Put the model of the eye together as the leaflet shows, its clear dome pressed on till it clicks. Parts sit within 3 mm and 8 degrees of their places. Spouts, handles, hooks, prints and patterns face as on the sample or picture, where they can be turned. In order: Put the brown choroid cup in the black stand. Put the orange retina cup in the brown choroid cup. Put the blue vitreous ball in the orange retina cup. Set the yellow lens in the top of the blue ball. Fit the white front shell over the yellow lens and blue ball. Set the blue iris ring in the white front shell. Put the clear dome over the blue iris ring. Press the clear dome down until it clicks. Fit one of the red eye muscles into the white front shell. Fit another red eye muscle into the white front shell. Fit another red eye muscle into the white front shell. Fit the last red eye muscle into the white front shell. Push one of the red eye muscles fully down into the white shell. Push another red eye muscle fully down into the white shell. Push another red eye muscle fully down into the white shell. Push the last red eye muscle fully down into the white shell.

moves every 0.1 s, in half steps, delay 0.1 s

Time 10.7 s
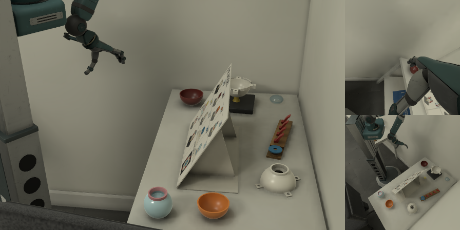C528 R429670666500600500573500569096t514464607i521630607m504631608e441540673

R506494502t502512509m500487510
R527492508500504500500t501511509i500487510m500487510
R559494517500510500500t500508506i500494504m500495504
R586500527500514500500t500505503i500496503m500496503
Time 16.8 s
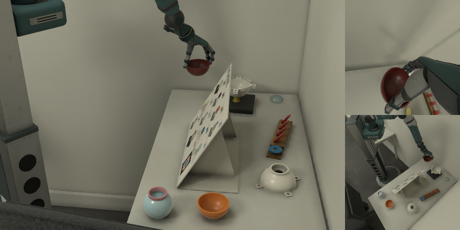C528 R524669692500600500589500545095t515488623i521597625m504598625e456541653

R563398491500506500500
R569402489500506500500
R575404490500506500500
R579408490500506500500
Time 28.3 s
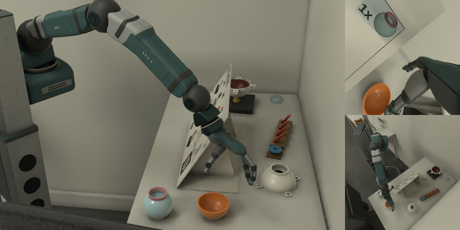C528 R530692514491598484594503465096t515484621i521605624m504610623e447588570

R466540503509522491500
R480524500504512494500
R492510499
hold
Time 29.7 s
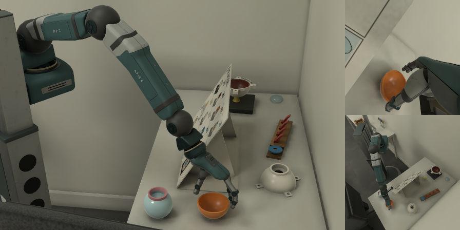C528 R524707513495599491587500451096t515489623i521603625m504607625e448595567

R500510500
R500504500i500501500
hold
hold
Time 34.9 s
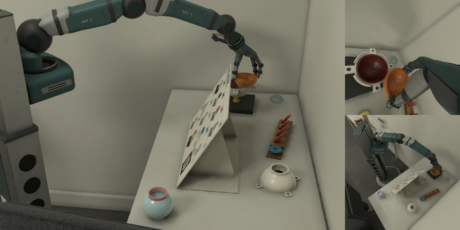C528 R566679674501599487589505545087t516496624i521597626m504598625e461597640

R475510582509494493500
R484508555
R491504531504498498500
R495502514
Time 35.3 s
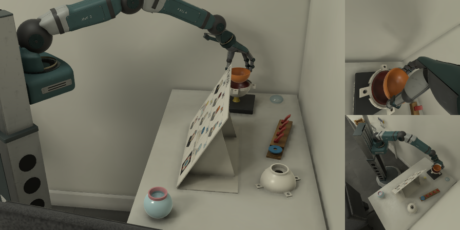C528 R562681687505599491588500547087t516496624i521597626m504598625e459597645

hold
hold
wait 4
R500504500
R500512500
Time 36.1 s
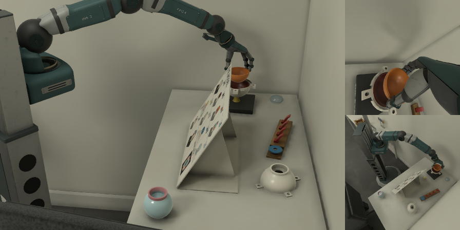C528 R562681688505600491588500547087t516496624i521597626m504598625e459597646

R500530500
R498542500
R498540500
R500526500
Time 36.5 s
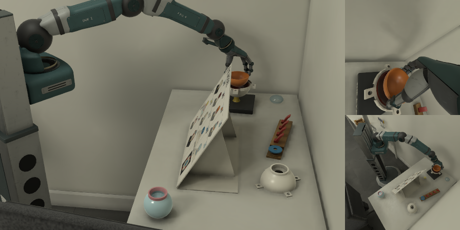C528 R562688688505600491588500547087t516496624i521597626m504598625e460601646

R500514500
R500506500
R500504500
hold
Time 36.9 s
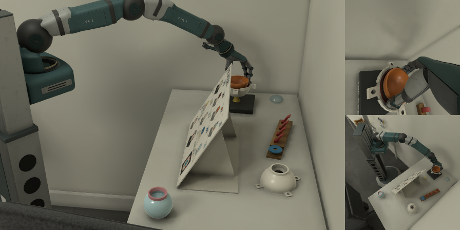C528 R562691688505600491588500547087t516496624i521597626m504598625e460603646

hold
hold
Rt500505501i500496501m500499500
Rt501500500i500499500m500499500
Rt500498500i500502500m500502500
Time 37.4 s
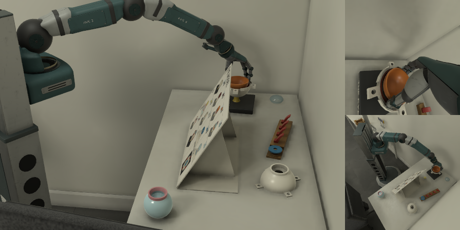C528 R562691688505600491588500547088t516495624i521598626m504598625e460603646

Rt500496500i500504500m500505500
Rt500494499i500507499m500508500
Rt500495499
hold
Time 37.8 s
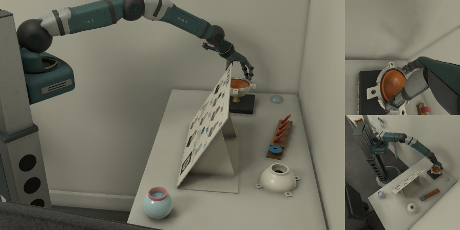C528 R562691688505600491588500547096t516489623i521604625m504605626e460603646

Rt499499500
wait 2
R500494500
R500486500
R500474500
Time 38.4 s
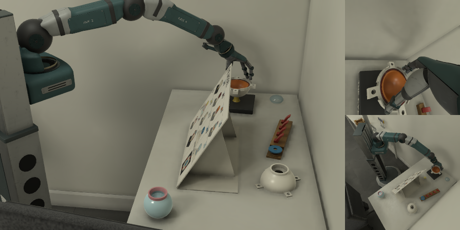C528 R562690688505600491588500547096t515488623i521604625m504606625e460602646

R500466500
R500468500
R498480498
hold
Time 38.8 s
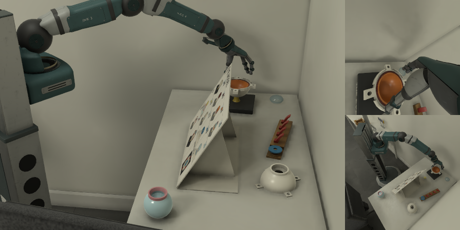C528 R562684688505600491588500547096t515488623i521604625m504606625e459598646

R500498500
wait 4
Ri501501500m501500500
Ri502502500m502500500
Ri502501500
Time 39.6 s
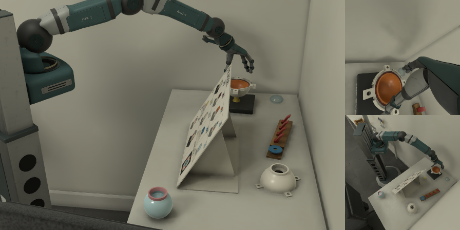C528 R562684688505600491588500547096t515488623i523605624m506606625e459598646

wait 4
R500492498t500507502i501493501m501494500
R496482494500500500500t500514502i501486501m501488500
R480462478500502500500t500513501m500489500
R461444461500504500500i500496500m500495500
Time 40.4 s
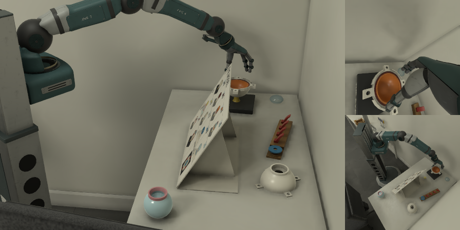C528 R561681687505600491588500547085t515496625i524594626m507597625e458592645

R441444439500506500500t500501500m500501500
R426454422500510502500t500504501i499495501m500495500
R421464415502512502500t500494498i500499500m500497500
R419472415500512502500t500498499
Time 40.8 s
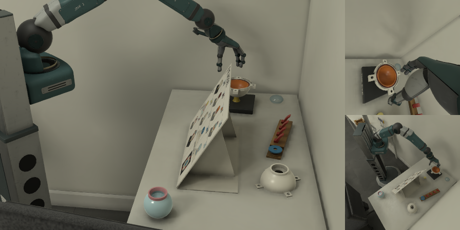C528 R547670673505600492591499542074t515502626i524590626m506593626e448569637

R417478413500512502500t500497498
R417482411500512502500t500501499
R415486411500514502500t500505501i500498500m500497500
R415488411500516502500t501522500i499488500m500489499
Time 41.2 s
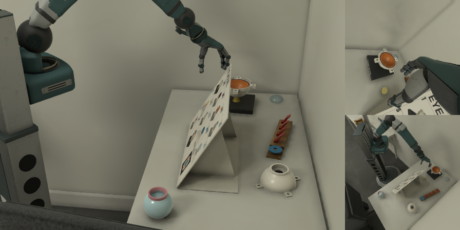C528 R529666654504600493594499534076t515500624i524592626m506592626e435553628

R417492411500516502500t500507500i500498500m500497499
R417494411500516504500t500495499i500504500m500504500
R417496409502518504500
R419498407502520502500
